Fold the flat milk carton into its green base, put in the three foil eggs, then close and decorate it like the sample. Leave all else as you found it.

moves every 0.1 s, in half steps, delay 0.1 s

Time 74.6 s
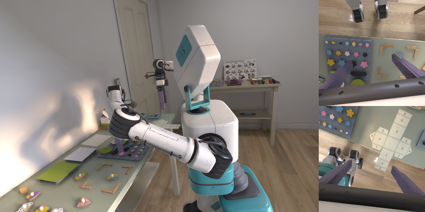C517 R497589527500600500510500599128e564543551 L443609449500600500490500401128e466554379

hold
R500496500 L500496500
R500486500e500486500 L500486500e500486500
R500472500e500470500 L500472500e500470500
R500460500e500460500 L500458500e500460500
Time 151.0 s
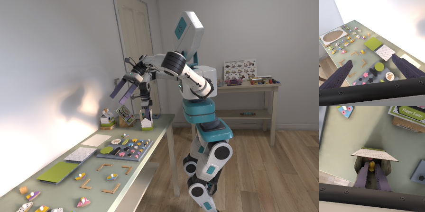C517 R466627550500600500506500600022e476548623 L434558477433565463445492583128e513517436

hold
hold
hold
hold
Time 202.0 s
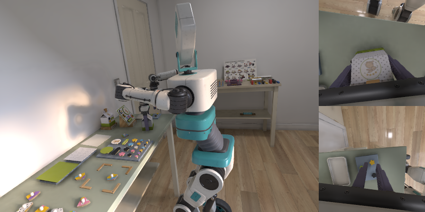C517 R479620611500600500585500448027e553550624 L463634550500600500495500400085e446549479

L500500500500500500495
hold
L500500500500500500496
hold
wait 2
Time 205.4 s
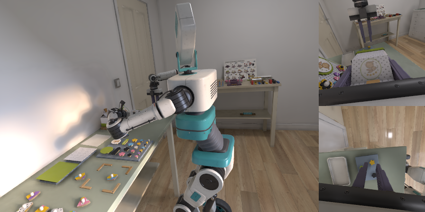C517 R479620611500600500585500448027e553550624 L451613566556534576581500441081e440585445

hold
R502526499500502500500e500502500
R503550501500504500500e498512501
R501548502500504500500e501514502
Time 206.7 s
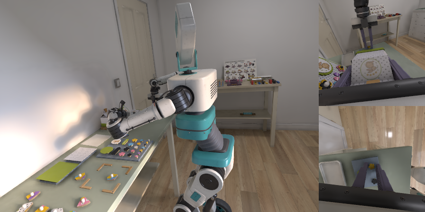C517 R480630611500600500584500445022e553553624 L451613566556535575580500441081e440585445

hold
R500500500500500500497
hold
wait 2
R500468500
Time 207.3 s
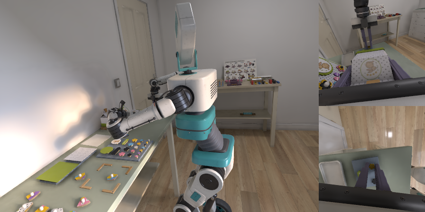C517 R480630611500600500584500445019e553553624 L451613566556535575580500441081e440585445

R498436496498500501500
R490418481496500502500
R481420460493502504500
R468432436490502507500
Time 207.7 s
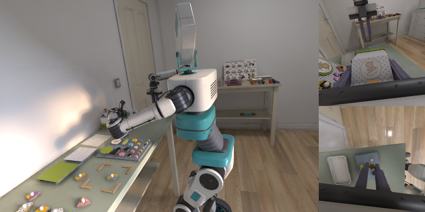C517 R478617608499600498584500445019e553549624 L451613566556535575580500441081e440585445

R458446418487502509500e472476490
R455454411485502510500
R455456411483502511500
R456456410483504511500
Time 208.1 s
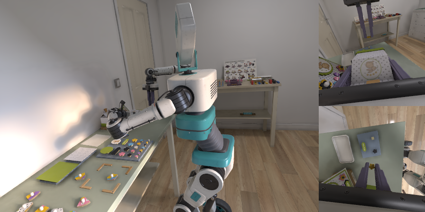C517 R469605591492599489583500444019e547544622 L451613566556535575580500441081e440585445

R455456411483504511500
R455456411485502510500
R455460413485502510500e463482481
R460484421487502509500
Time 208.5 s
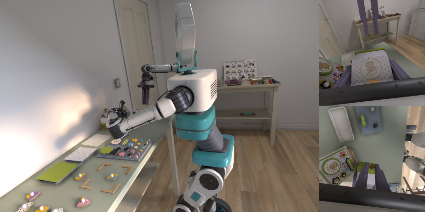C517 R460595571484596478581500442019e539542619 L451613566556535575580500441081e440585445

R466512437490502507500
R476534459
R485540481
R494530492
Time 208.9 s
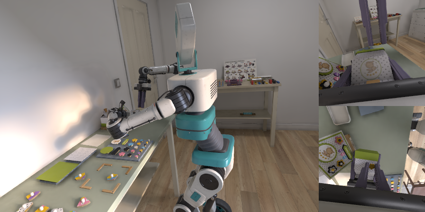C517 R453598560480594473581500441019e532542615 L451613566556535575580500441081e440585445

R498514496498500501500
R499508498
R499506498
hold
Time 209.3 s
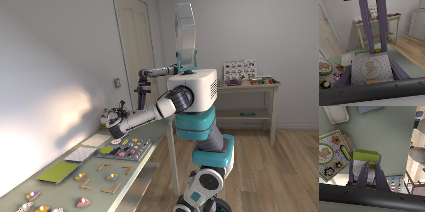C517 R453602559480594472581500441019e531544615 L451613566556535575580500441081e440585445

R500502500500500500507
hold
hold
hold
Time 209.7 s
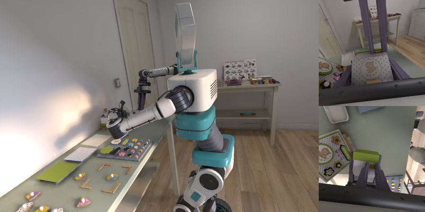C517 R453602559480594472581500441025e531544615 L451613566556535575580500441081e440585445

R500500500
R501492502
R505484502
R517486493
R525496484
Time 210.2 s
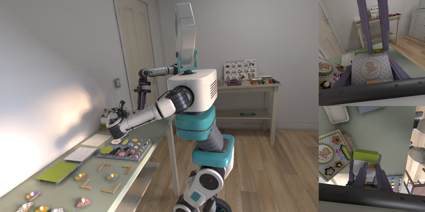C517 R453600559480594472580500441026e531544616 L451613566556535575580500441081e440585445

R516506487
R503510494
R498510496
R498506496
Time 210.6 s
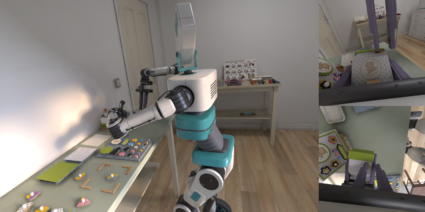C517 R456601557480594472580500441026e533544616 L451613566556535575580500441081e440585445

R499504498
hold
hold
R506472508
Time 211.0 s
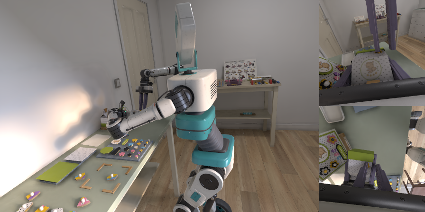C517 R456602556480594472580500441026e532544616 L451613566556535575580500441081e440585445

R516448521502500499500
R527464547507498496500e529478507
R535500570513496491500
R538532584517494489500
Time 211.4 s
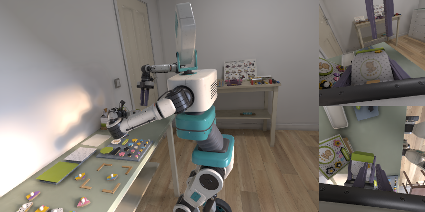C517 R460595563482595475581500441026e536541617 L451613566556535575580500441081e440585445

R539550586518494488500
R539560586519494485500
R538558584519494485500
R538558584518494488500
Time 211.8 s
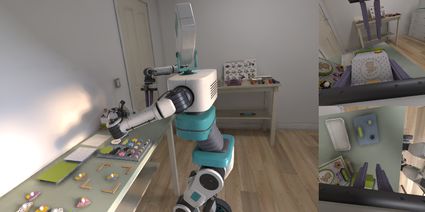C517 R469606582492599488584500445026e542543620 L451613566556535575580500441081e440585445

R536556580518496488500e523508508
R527554558514496492500
R513546534509498495500
R505528513
